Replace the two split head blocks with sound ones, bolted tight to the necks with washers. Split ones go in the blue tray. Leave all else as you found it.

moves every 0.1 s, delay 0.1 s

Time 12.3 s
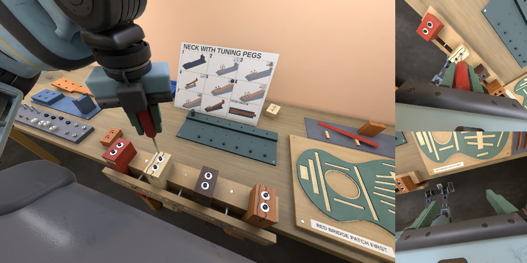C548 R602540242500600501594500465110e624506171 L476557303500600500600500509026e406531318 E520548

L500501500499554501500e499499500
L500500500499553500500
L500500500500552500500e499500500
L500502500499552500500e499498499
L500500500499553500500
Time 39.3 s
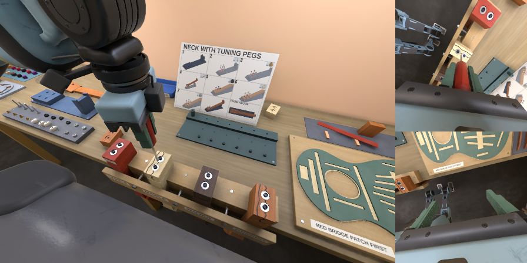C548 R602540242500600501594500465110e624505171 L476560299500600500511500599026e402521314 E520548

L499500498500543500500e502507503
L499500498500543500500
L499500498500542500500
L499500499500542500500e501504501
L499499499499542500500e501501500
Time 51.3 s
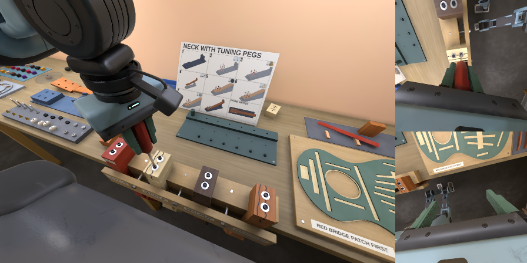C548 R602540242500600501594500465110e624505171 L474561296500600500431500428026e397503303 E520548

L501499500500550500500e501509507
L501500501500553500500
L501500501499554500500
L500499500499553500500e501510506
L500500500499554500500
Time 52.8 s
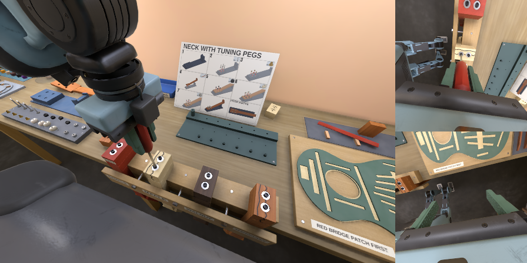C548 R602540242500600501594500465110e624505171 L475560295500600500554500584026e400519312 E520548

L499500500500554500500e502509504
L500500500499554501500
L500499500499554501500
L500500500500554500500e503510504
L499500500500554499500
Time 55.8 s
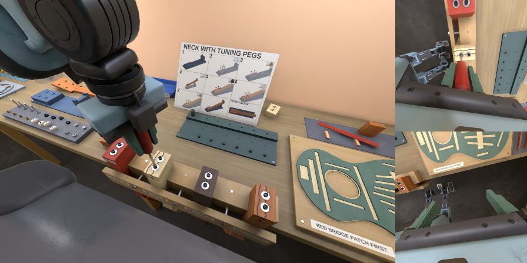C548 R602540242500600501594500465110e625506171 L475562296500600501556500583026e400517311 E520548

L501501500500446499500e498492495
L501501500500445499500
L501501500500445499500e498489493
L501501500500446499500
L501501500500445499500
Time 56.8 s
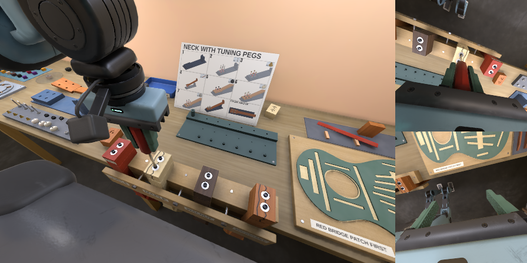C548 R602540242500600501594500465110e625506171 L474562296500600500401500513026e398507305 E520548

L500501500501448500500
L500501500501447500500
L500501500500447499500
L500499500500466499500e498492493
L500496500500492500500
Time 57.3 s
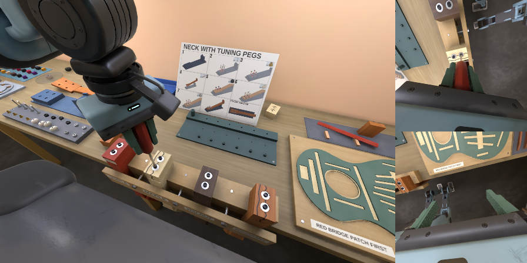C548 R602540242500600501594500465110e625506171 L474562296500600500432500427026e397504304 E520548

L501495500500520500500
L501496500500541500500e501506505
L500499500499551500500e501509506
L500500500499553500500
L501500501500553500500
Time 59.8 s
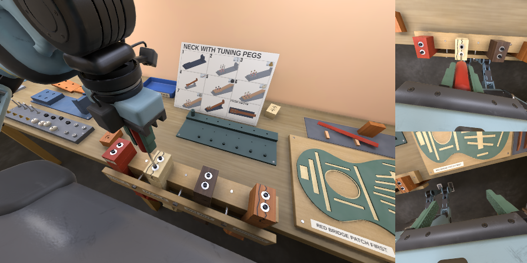C548 R602540242500600501594500465110e624506171 L474560295500600500580500441026e403528316 E520548

L500500501499553500500
L500500500500538500500e501505502
L500503500500517500500
L500503500e497494497
L500503500e495493497
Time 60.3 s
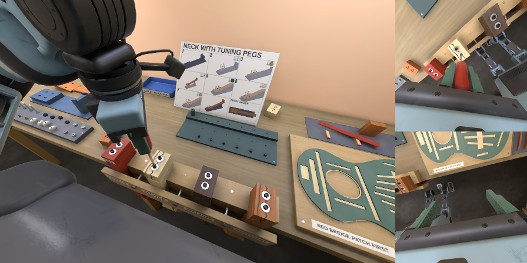C548 R602539242500600501594500465110e624505171 L474560295500600500528500404026e405532318 E520548

L500502500e496495498
hold
L500501500
hold
L500501500500499500500
L500501500500484500500e495488495
L500501500500463500500
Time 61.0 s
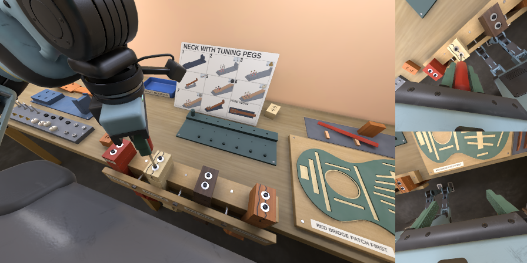C548 R602540242500600501594500465110e624506171 L474562296500600500529500404026e404530317 E520548

L500501500501450500500e494485494
L500501499501448500500
L500501499501447500500
L501501500500447500500e497488495
L501501500500447500500
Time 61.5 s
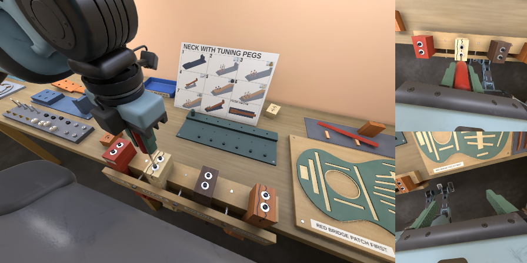C548 R602540242500600501594500465110e624506171 L474562295500600501591500459026e401523314 E520548

L501501499501447499500
L501501499501447499500e497490495
L501501500500447499500
L501501500500447499500
L501501500500448499500
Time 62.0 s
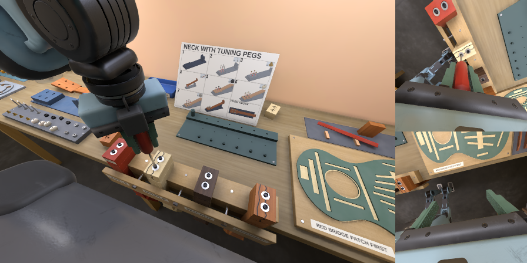C548 R602540242500600501594500465110e625506171 L475562296500600501584500554026e400517312 E520548

L501501500500447499500
L501501500500447499500
L501501500500447499500e498492495
L501501500500447499500
L501501500500447499500e498489493
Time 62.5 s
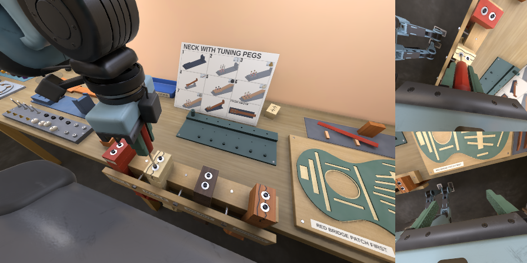C548 R602540242500600501594500465110e625506171 L475562296500600500501500600026e399513309 E520548

L501501500500447499500
L501501500500447499500
L501501500500447499500e499498498
L501501500500448499500e500503501
L500501500500448499500
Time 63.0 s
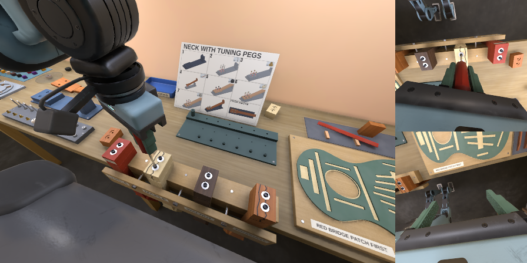C548 R602540242500600501594500465110e625506171 L475561296500600500417499556026e398509307 E520548

L500501500501447499500e499502500
L500501500501447500500
L500501500500448500500
L500501500500447499500e499502500
L500501500501446499500
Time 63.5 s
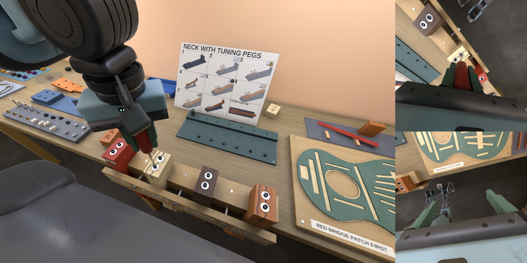C548 R602540242500600501594500465110e624506171 L474561296499600500408500462026e398508306 E520548

L500501500501448499500
L500501500500463500500
L500501500500484500500
hold
hold
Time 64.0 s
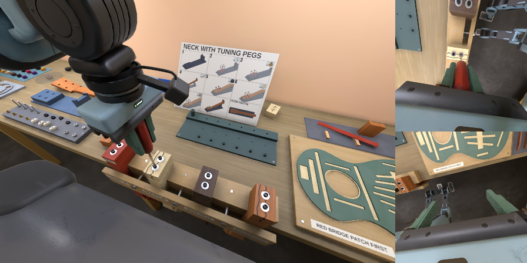C548 R602540242500600501594500465110e624506171 L474561296500600500458500409026e397507305 E520548

L500498500500507500500
L500496500500511500500
L500493500500508500500
L500492500500507500500
L500495500500524500500
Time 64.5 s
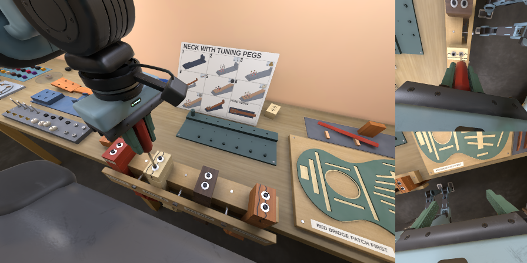C548 R602540242500600501594500465110e624506171 L474560296500600500449500414026e397507305 E520548

L500498500499544500500e501508505
L500499500499554500500
L500499500499554500500
L500499500500555500500e502510506
L500499500500555500500
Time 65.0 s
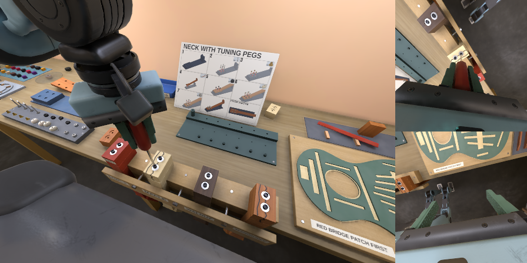C548 R602540242500600501594500465110e624506171 L474558296500600500404500473026e398511308 E520548

L500499500500555501500e503508506
L500499501499555501500
L500499500499555500500
L500500500499555500500e503510505
L500499500500555500500
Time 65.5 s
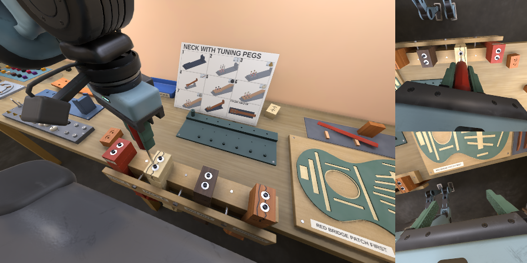C548 R602540242500600501594500465110e624506171 L474558296500600500427500569026e399517311 E520548

L500498500500556500500
L500499500500556501500e503508505
L500500500499555501500
L500499500499555500500
L501499500499555500500
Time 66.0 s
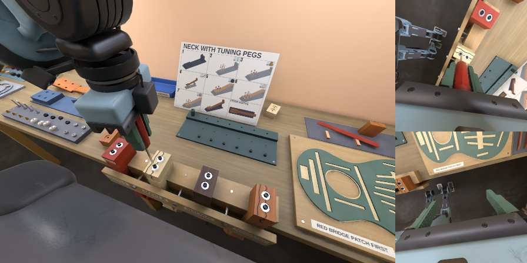C548 R602540242500600501594500465110e624505171 L474557296500600500523500597026e402522314 E520548

L500499500500555500500e505510505
L500499500500555500500
L500499500500555500500
L500499500499556501500e507511506
L500499500499556501500
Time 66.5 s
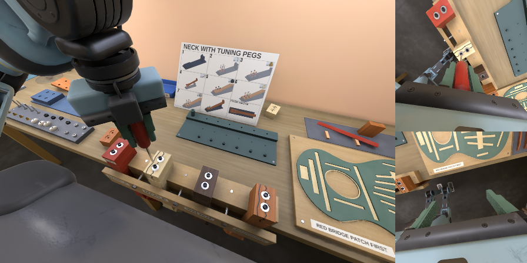C548 R602540242500600501594500465110e624506171 L474557296500600500595500531026e405529317 E520548

L500499500499556500500
L500499500500556500500e506513505
L501499500500552500500
L507499499500535500500e509500503
L515499497499517500500e510488502
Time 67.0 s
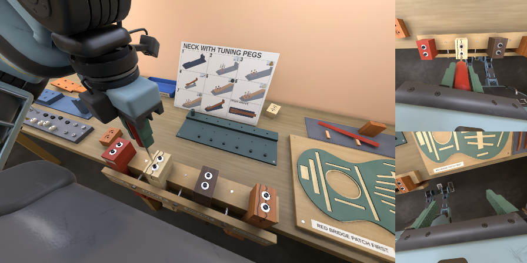C548 R602540242500600501594500465110e624505171 L474556295500600500576500435026e409535320 E520548

L527500493500512500500e519477503
Re500500501 L537500490500515500500e529471503
L545499488500517500500e535464501
L547500488499518499500e538466498
L547500488500519499500e544479499
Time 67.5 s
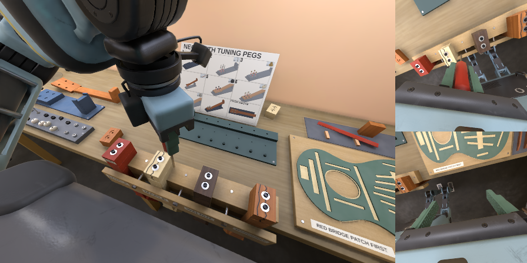C548 R602540242500600501594500465110e624505171 L490556292499600500552501414026e422523321 E520548

L547500488500519499500e549491500
L548500488500518500500e550497499
L547499488500518500500e551500496
L547500488500519500500e549501493
L547499488500519499500e546501490
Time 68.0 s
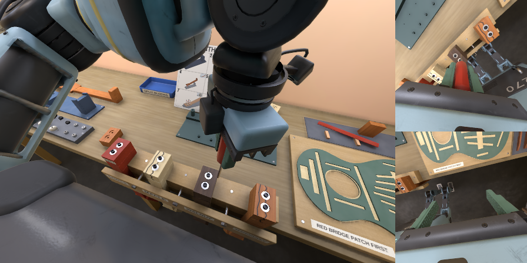C548 R602540242500600501594500465110e624505171 L516557285499600500519500402026e448517320 E520548

L545500489500518499500e543502488
L541500490499516499500e539503487
L529502493500511499500e526501490
L516505496500506499500
L506504498500503500500
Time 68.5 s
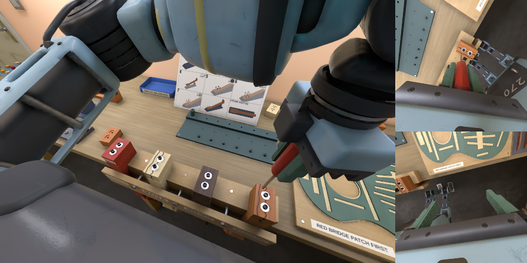C548 R602540242500600501594500465110e624505171 L537557279500600500489500401026e470517314 E520548

hold
hold
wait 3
L500499501
hold
hold
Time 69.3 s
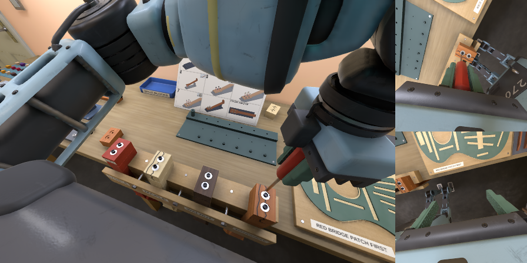C548 R602540242500600501594500465110e624506171 L539558279500600500486500401026e471518313 E520548

hold
L500503499500501499500
L500506497500503499500
L500508497500504500500
L501507497500503500500
L501507498
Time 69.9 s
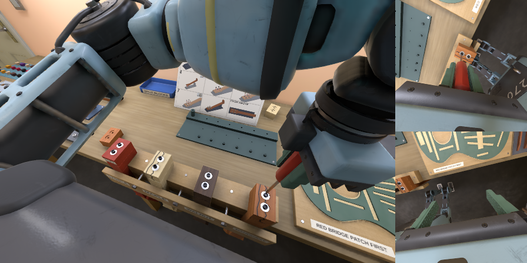C548 R602540242500600501594500465110e625506171 L539560278500600500482500402026e472520314 E520548

L500507499500497500500
L500504500500477500500
L500504500500457500500e497490498
L500504500500447500500e496486497
L500501499500445500500e497488497
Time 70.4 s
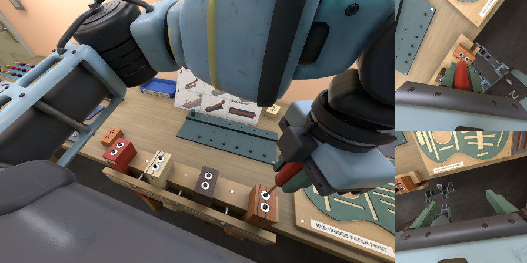C548 R602540242500600501594500465110e625506171 L540563278501600500514500401026e471519313 E520548

L500501499500444500500
L500501499500447501500e499487495
L500501499500468501500
L500502499500488500500
hold
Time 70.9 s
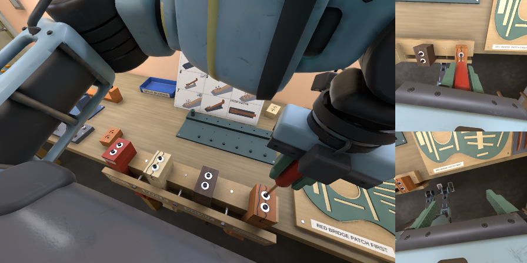C548 R602540242500600501594500465110e624506171 L540562278500600500586500449026e470512311 E520548

hold
L500501500499479501500
L500501500499457500500e499488495
L500501499500448500500
L500501499500447500500e498483492
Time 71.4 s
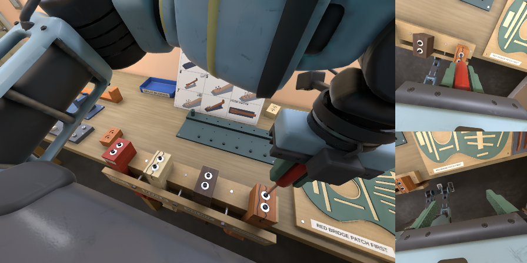C548 R602540242500600501594500465110e624506171 L540562278500600500598500480026e469510311 E520548

L500501499500448500500
L501501499500447501500e499484491
L501501500500448501500
L500501500500448500500e498484490
L500501499500447500500
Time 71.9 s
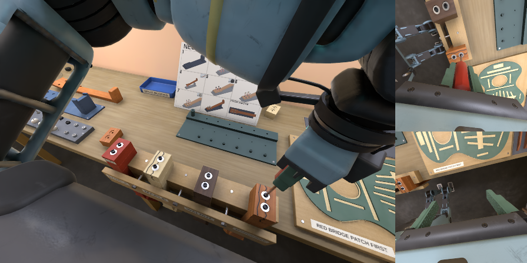C548 R602540242500600501594500465110e624506171 L540562278500600500571500571026e468501306 E520548

L500501499500447500500e499483488
L500501499500447500500
L500501500500448500500e499482485
L500501500500449500500e500487489
L500501500500449500500e500495495
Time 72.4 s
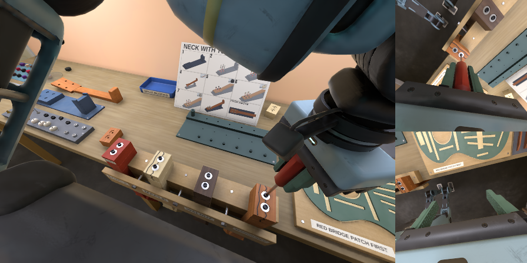C548 R602540242500600501594500465110e624506171 L540562278500600500480500598026e467491299 E520548

L500501500500450500500e500500500
L500501500500450500500e500500500
L500501500500450500500e500499500
L500501500500450500500e500502502
L499501500500450500500e500500500
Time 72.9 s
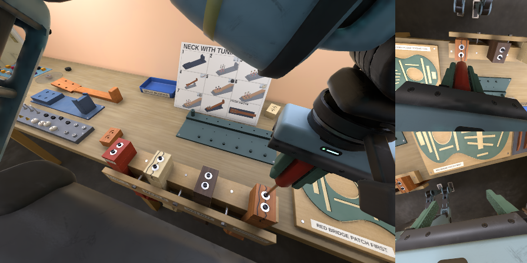C548 R602540242500600501594500465110e624506171 L540562278500600500409500541026e467490298 E520548

L499501500500450500500e499499499
L499501500500450500500e500502502
L499501499500450500500
L499499499500464501500e500497497
L500496499500488501500e500506505
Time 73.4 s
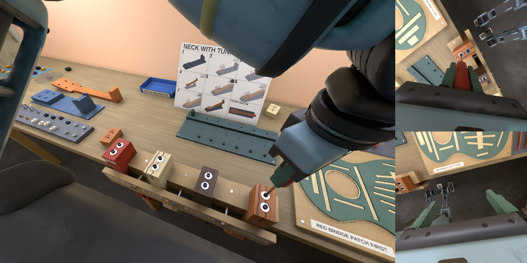C548 R602540242500600501594500465110e624506171 L540562278501600500413501451026e466489297 E520548

L500495500500515501500e501522519
L500496500499538500500e501529524
L500499502499549500500e502525519
L501500501500553500500
L501499500500554500500
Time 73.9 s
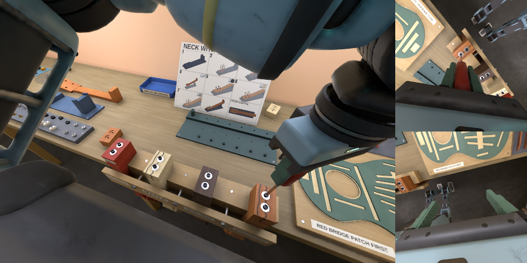C548 R602540242500600501594500465110e624505171 L540561278500600500401500483026e467498305 E520548

L501500500500553500500e503516508
L500500500500553500500
L500500499500553500500
L500500499499553501500e503510504
L501500499499552501500e503506502
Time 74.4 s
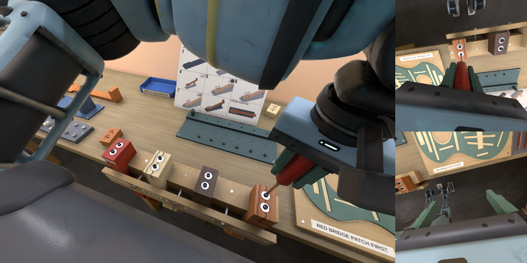C548 R602540242500600501594500465110e624505171 L540561278501600500433500574026e469508310 E520548

L501500500500552500500
L500500500500553500500e503514505
L500500499500553500500
L500499499500554500500e504512503
L499500499500554500500
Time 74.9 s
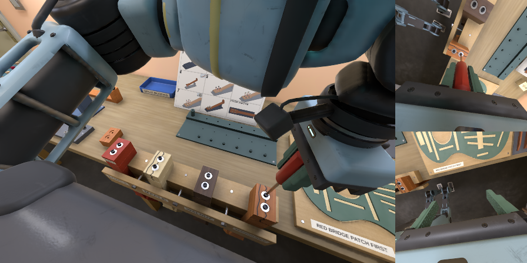C548 R602540242500600501594500465110e624506171 L540561278500600500524500597026e471514312 E520548

L499500500499554501500e503512503
L500500500500554501500
L500500500500553500500
L499500500499554500500e503511502
L499500500499554500500e498500501
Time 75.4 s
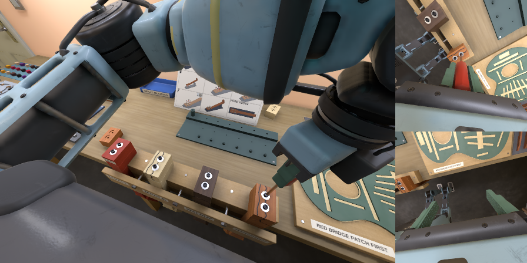C548 R602540242500600501594500465110e624506171 L540561277500600500595500531026e473521313 E520548

L500500500500553500500e497495500
L499500500500553500500
L499500500500554500500e501505501
L500500501499554500500e498497500
L500499501500554500500
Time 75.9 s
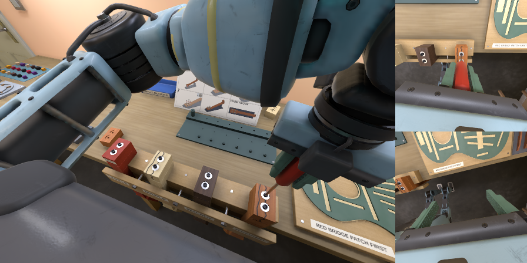C548 R602540242500600501594500465110e624506171 L539561277500600500577500436026e473523314 E520548

L500499500500554500500e502507501
L500501500500544500500
L500503501500522501500e499499500
L500503500
L500503500500500500500e498493499
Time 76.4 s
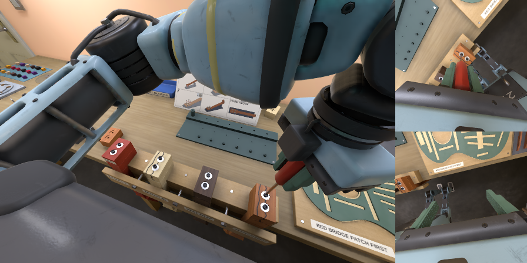C548 R602540242500600501594500465110e624506171 L539561278500600500508500400026e473523314 E520548

L499503500500500500500e498493499
Le497495500
hold
hold
L500501500500477501500
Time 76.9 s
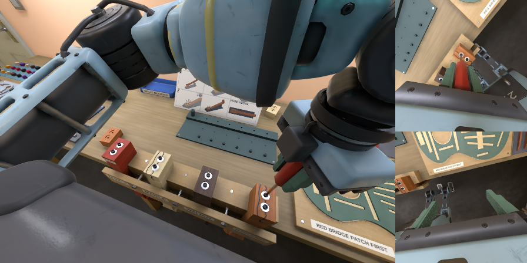C548 R602540242500600501594500465110e624506171 L539562278501600500507500400026e472521314 E520548

L500501500500454501500e499489497
L500501499501446500500
L500501499501446500500
L500501499500446500500e498485495
L500501500500445500500
